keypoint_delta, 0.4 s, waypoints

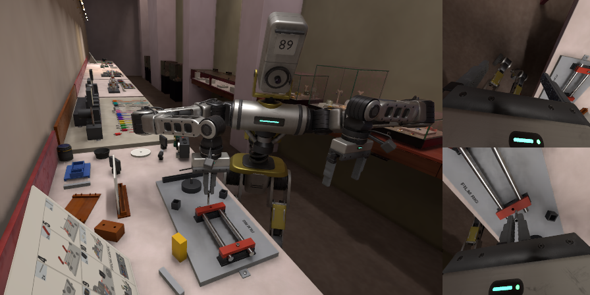R -12 413 644, 0 100 -1, -98 0 -19, 8. L 376 323 606, 0 100 0, -91 0 -41, 110. Base. Camera 1354, 3 38 92, 100 -7 0

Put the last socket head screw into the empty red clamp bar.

R508505505492501490508500493 L500500500 B500500500
